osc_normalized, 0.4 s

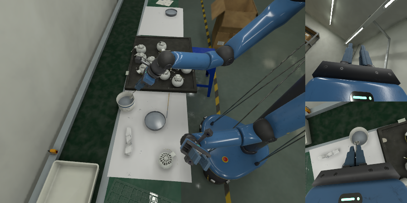R 737 23 205, 59 0 -81, -6 -100 -5, 8. L 480 417 333, -1 59 80, 88 -38 29, 24. Camera 613 567 847, 5 -58 -82, -100 -8 -1

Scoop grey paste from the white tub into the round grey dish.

[0.022, -0.057, -0.025, -0.059, 0.004, 0.059, 1.00, 0.000, 0.000, 0.000, 0.000, 0.000, 0.000, 0.50]
